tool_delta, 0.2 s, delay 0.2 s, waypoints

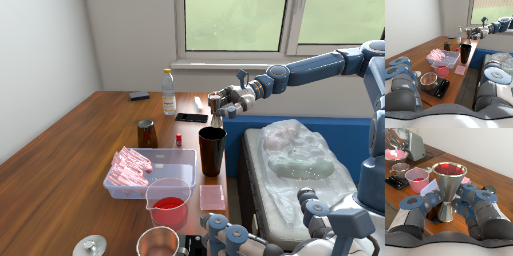R 75 289 662, -88 29 -38, -42 -10 90, 16, tips 0 -21 115, 15 19 117, -15 16 117. L 89 238 208, -37 7 93, 93 -2 38, 115, tips 0 72 116, 15 -71 117, -15 -71 117. Camera 1260, 0 47 88, 100 1 0

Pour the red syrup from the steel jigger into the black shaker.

R504503504504484472486t500510495i500491496m500492496 L500500500
